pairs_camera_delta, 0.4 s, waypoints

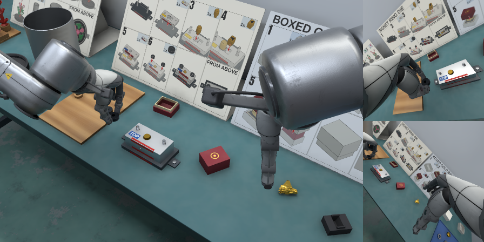R 129 38 551, 0 73 68, 28 -66 70, 104, tips 9 -10 133, 25 112 135, 7 113 135, -11 113 131. L -162 -16 873, 0 73 69, -37 64 -68, 10, tips 16 -33 133, 17 -69 135, 7 -48 68, -11 -47 60. Base. Camera 688, -1 -73 -69

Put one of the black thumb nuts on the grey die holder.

R: position x=+0 y=+0 z=+0 rotation rx=+0.1 ry=+0.0 rz=+0.0 | L: position x=+89 y=+23 z=-20 rotation rx=-0.3 ry=+8.1 rz=+6.8 grip=-10 thumb thumb_x=+2 thumb_y=-18 thumb_z=-6 index index_x=+3 index_y=+18 index_z=-6 middle middle_x=+0 middle_y=+0 middle_z=+0 ring ring_x=+0 ring_y=+0 ring_z=+0
